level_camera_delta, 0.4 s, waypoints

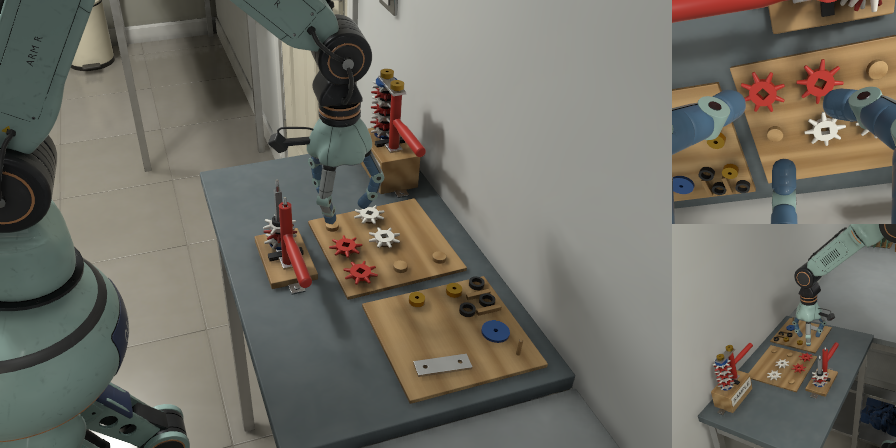R 3 621 866, 0 100 1, 37 -1 93, 57, tips 0 -36 147, 32 18 147, -32 18 147. Base. Camera 771, 0 61 79, 100 0 0

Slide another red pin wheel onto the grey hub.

R537565478499474499499t500500500i500500500m500500500 B500500500
